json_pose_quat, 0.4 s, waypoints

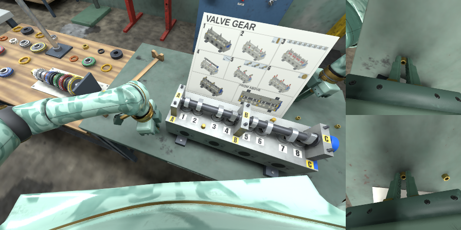R 480 -570 17, -1 20 -98, -100 -2 1, 12. L 368 48 17, -1 -21 -98, 100 -6 1, 12. Base. Head -3 61. Camera 147 -4 518, 49 -3 -87, -6 -100 0
{"right": {"position": [0.480, -0.570, 0.017], "rotation": [0.068, -0.711, 0.696, 0.075], "gripper": 0.012}, "left": {"position": [0.368, 0.048, 0.017], "rotation": [0.074, 0.724, 0.682, -0.075], "gripper": 0.012}, "base": [0.000, 0.000, 0.000], "head": [-0.060, 1.063]}

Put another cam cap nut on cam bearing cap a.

{"right": {"position": [0.463, -0.574, 0.055], "rotation": [0.071, -0.700, 0.707, 0.077], "gripper": 0.000}, "left": {"position": [0.368, 0.046, 0.062], "rotation": [0.074, 0.726, 0.679, -0.075], "gripper": 0.000}}
